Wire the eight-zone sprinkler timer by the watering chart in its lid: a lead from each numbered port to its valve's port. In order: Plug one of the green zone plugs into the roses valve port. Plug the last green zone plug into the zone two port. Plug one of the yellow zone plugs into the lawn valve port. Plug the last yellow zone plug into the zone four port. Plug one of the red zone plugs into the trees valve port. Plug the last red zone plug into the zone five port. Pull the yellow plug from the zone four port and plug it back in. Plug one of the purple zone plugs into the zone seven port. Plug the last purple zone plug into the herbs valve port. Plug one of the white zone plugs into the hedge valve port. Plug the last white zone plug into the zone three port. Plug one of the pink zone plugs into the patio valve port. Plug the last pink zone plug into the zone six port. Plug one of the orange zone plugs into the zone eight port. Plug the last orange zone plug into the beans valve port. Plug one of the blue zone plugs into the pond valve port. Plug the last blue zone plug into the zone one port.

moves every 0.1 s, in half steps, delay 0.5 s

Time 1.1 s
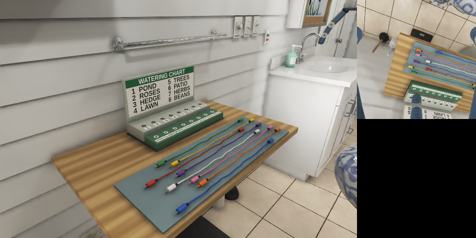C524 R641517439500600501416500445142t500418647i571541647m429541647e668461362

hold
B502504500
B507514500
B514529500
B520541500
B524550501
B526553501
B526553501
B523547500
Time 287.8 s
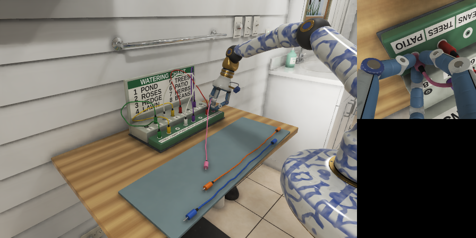C524 R544595494468594487405468503009t500490644i513505646m489507646e609512438

Rt500490503i504504501m494503501
Rt500494502m496501501
R500500500i501501501
hold
Ri501500500
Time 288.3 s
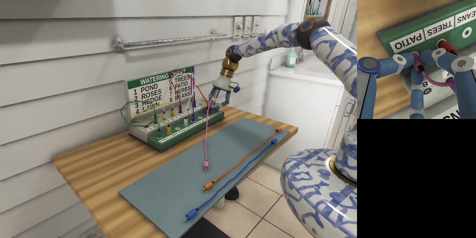C524 R544595494468594487405468503015t500487644i515507646m487509645e609512438

hold
hold
R500478500t500497501i502501500m498501500
R503454499
R508438496
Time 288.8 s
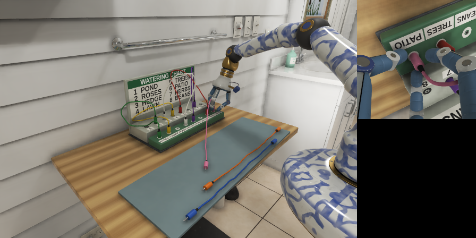C524 R544595494468594487405468503029t500477646i520511647m480511646e609512438

R518436491498500499500t500499500i501501500
R537438477498502499500e539454479
R550442458494506498500t500504500i497499500m502499500
R537458434486518493500t500505500i496498500m504498500
R509480417477532488500t500505500i496497500
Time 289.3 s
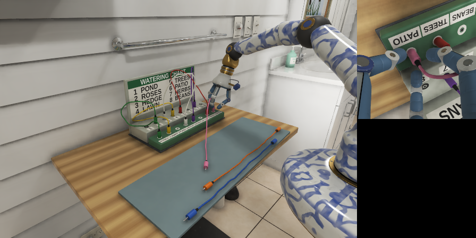C524 R544589494468594487405468503033t500475647i521512647m479512647e609508437

R483500408470542483500t500504500i496497500m504498500
R468508407469546481500t500503499i496498499m503498499
R461512409469546481500t500507497i491495496m508495496
R461512409469546479500t500502499i498499499m501499499
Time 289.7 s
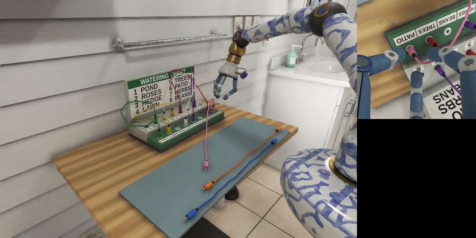C524 R551577489468594487405469505033t500475647i521512647m479512647e616500432

R463512409470546477500t500505498i494497497m506497497
R461510411470546475500t500507497i491495495m509495495
R461512411470544475500t500498501i501501501m499501501
R461512411471544473500t500495503i506503504m495503504
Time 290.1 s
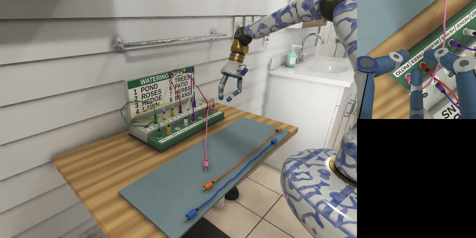C524 R549576471473594478408482536022t500481647i517509647m483510646e615490425

R461512411474544472500
R461510411474544470500
R463510411474542470500t500499500
R462512413475542468500
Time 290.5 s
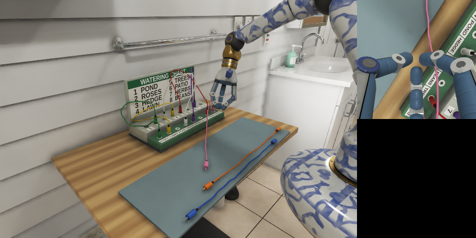C524 R541578452478592466425506566008t500487644i509506643m490506643e607486421

R463514416476542466500
R466520421478542465500e461512495
R475538443480538466500
R486552466481534468500
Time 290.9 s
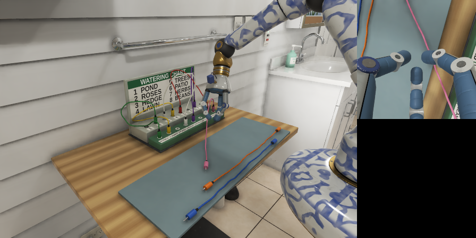C524 R533581433483588455453533582018t500483647i515508647m485509647e599485417

R494538485487522481500
R499514497
R500500500
R500498500500500500500
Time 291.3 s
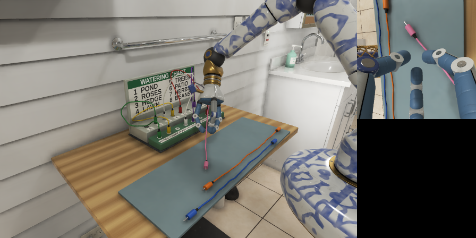C524 R525584414489583445489554583019t500482646i515508647m485509647e590486415

hold
R499502496
R499514478500502500500
R498528457
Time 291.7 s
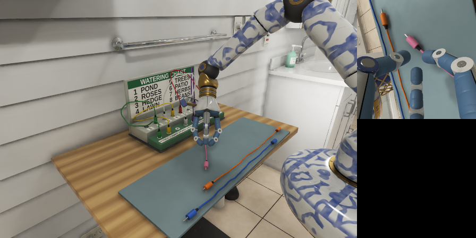C524 R523591410491579439511562578019t500482646i515508647m485509647e585491417

R498534444500504500500
R497536446
R498534463
R498530480
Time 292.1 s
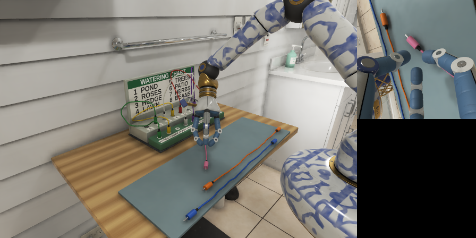C524 R523592408491579439512562578019t500482646i515508647m485509647e584491417

R500520494
R501510498
hold
R500502500
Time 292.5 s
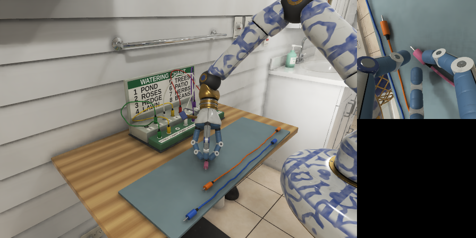C524 R523599398490579439513562578019t500482646i515508647m485509647e583491416

Ri501501500
Ri501502500m499501500
hold
Rt500503500i497500500m502500500
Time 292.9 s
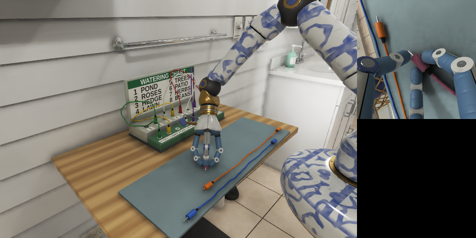C524 R522602397490579439513562578019t500482646i515508647m485508647e581493417

Rt500505500i496499500m504499500
hold
Rt500505500i496498500m504498500
Rt500505500i500501500m500501500
Rt500505500
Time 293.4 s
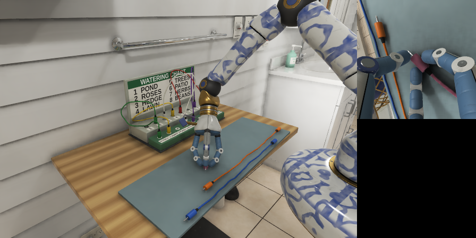C524 R522602397490579439513562578019t500482646i515508646m485508646e581494417

Rt500501499i496499498m504499498
Rt500503498i492496497m508496497
R500496500
R500468500t500503498
R501440504501504503500m507498497
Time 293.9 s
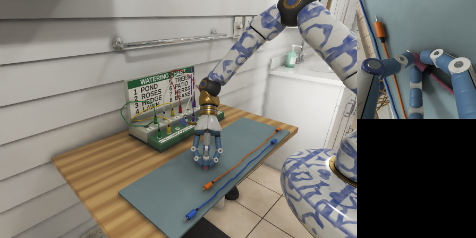C524 R522602397490579439513562578012t500490647i514507647m486507647e581494417

R495434521508512509500i492498497
R486446540513520517500i492499497
R482466553517524525500t500501500
R480482559518528527500m507499497
R479494561516530529500
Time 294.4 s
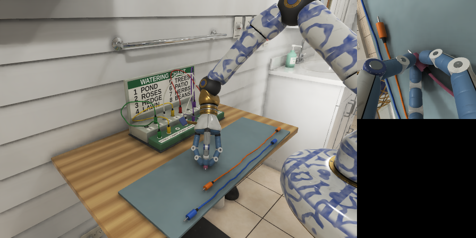C524 R522600397490579439513562578009t500491646i513505647m487506647e582492416

R477498560513530530500
R479498561512530532500m508499497e558512535
R479498561512528534500
R479500561511528536500
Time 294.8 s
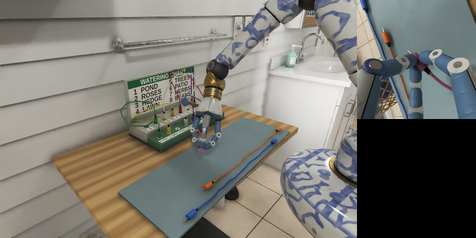C524 R519589404474581448516557581008t500491645i512506647m487506647e590483412

R477502560509528535500t500499500
R476514553507522530500i492499496
R476528545503516522500
R482524528502508511500
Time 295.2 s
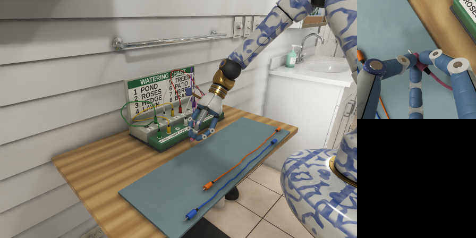C524 R514588417448578465522552582008t500491645i512506647m487506647e600483415

hold
hold
hold
R500500500499500502500
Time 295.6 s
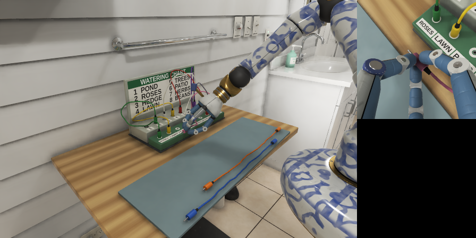C524 R509589430426565481525552581009t500491645i512506647m487506647e614494428

R500502500
R491512508500498500500
R482524515503494499500
R483522511
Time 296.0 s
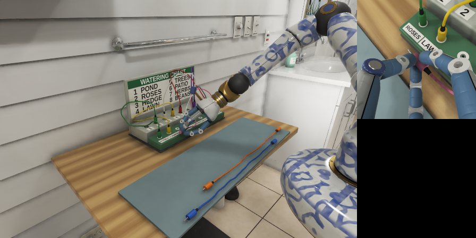C524 R507592434423562484525553581009t500491645i512506646m487506647e617501433

R494512506
R498506506
R497506503
R497504501
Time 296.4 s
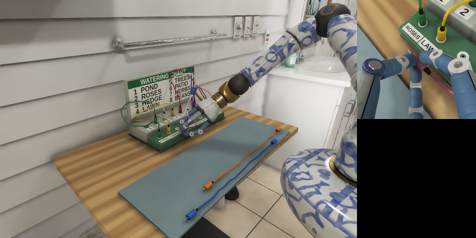C524 R506593434422561484525553581009t500491645i512506646m487506647e617503434

R499502502497498501500i494500497m506499497
R499504504489492507500i498500499m502500499
R498506506482484517500i500501500m499501500
R499508508478480522500t500499500i501501500
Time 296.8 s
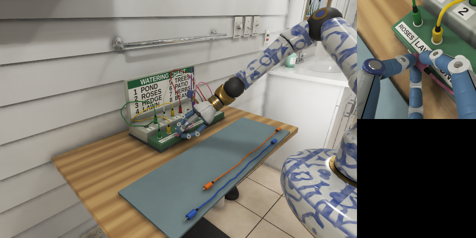C524 R504596436423561482523552582009t500491645i512506646m487506647e613505435

R499510510475480523500t500498500i501502500m498502500
R499510508475480523500
R500508506478482522500
R501506504487490514500m501500500
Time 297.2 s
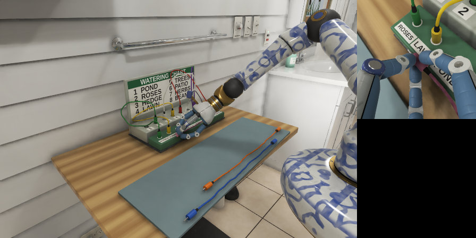C524 R504597436422560479520555581009t500490645i513505646m487505646e613507436

R501502503494496506500m501500500
Rt500502499i500499500
hold
hold
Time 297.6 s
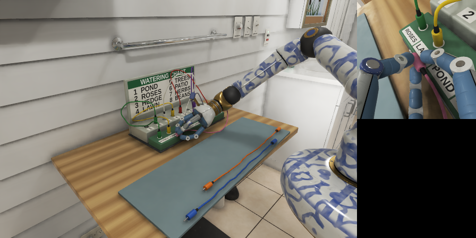C524 R503598438419539457497571571014t500487646i514507646m485507646e614524443

Rt500503498
Rt500499500i495499500m505498500
Rt500498501
Ri499501500
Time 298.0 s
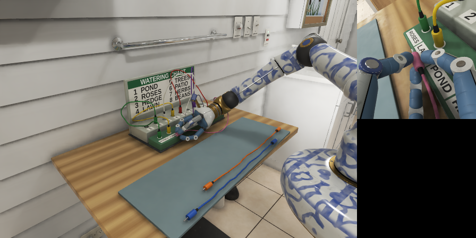C524 R504598438419534453491574567014t500487646i514507646m486507646e614527443

Rt500501500i496499498m504499498
Rt500506497i491496495m509496495
Rt500510495i486493492m513493491
R503494497i486493492m513493492
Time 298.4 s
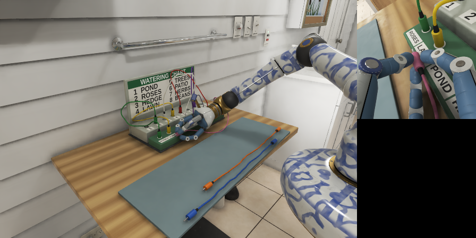C524 R504598438419534453491574567013t500487645i514506647m487507647e614527443

R508484490
R517466489505500498500m512495493
R525446494511500493500t500509496m513494493
R532428505522502486500
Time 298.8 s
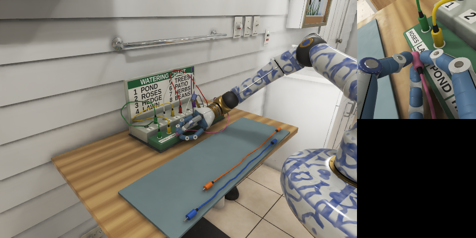C524 R504598438419534453491574567011t500486646i513506647m489506647e614527443

R538414513532502479500
R540406520538502475500
R541404522539500471500
R540404524539500471500
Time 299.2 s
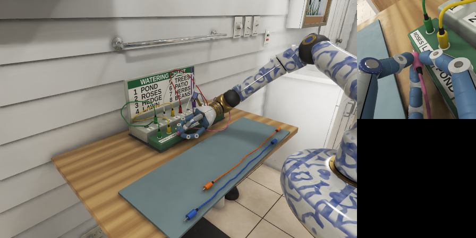C524 R505595436419535453492573568009t500487645i512506646m489505646e616523443

R540402524539500471500
R538406526539500471500
R530412529539498471500
R520428541538498469500
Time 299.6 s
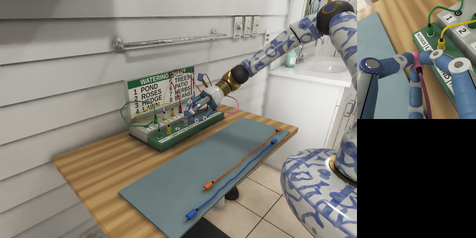C524 R513578439424554464502558582009t500488645i512506646m489505646e618497430

R507446553538498469500
R492466567538498469500
R477484579538498469500
R466502588539500467500
